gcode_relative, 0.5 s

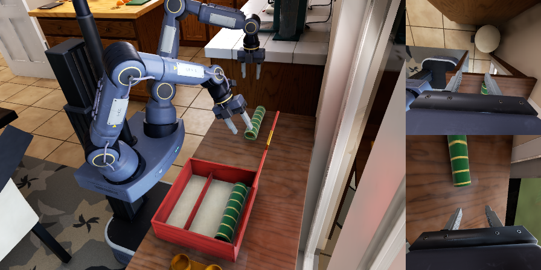R 467 78 96, 47 1 -88, 88 1 47, 55. L 406 417 133, 0 0 -100, 100 1 0, 53. Base. Camera 706 -702 719, -36 70 -62, 92 39 -9

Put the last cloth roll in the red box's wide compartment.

T1 G91 G1 X-15.0 Y110.6 Z-11.0
T2 G91 G1 X0.0 Y0.3 Z-0.1
